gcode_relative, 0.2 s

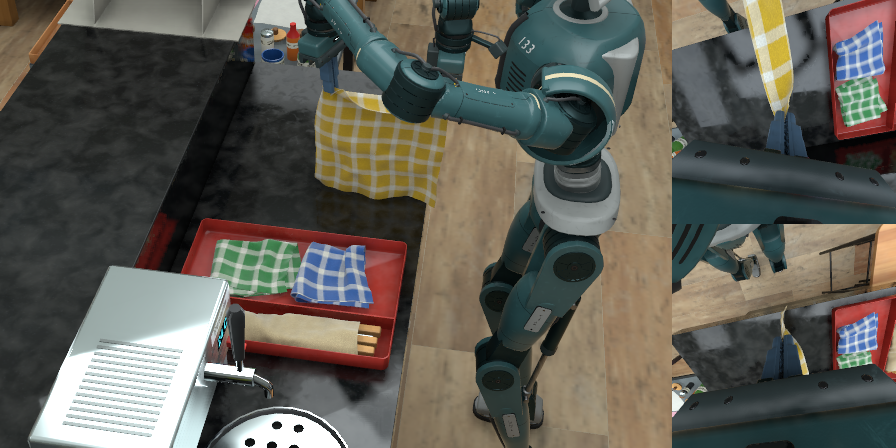R 258 123 266, 1 1 -100, 0 100 1, 3. L 482 122 275, -10 1 -99, 45 89 -4, 3. Base. Camera 247 1701 1359, 10 -73 -67, -99 -15 1

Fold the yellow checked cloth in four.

T1 G91 G1 X0.3 Y-8.2 Z-4.5 A0.0 B0.0 C0.0 S3.7
T2 G91 G1 X0.4 Y-8.4 Z-4.5 A0.0 B0.0 C0.0 S3.8
